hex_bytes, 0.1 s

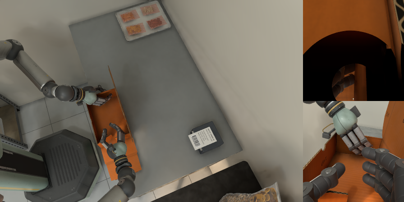R -200 1074 289, -40 11 91, 88 -24 41, 25, tips 0 -22 144, 23 21 146, 0 21 146, -23 20 146. L -234 1126 481, 68 70 23, -30 -3 95, 3, tips 0 18 143, 23 -4 146, 0 -3 146, -23 -2 144. Base. Camera 1929, 0 93 37, 100 0 0

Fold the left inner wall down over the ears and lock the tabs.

800800800800800800D108008008008008008008008008008008008008228018227C0804853FFF800800800800800800800800800800800800800800800
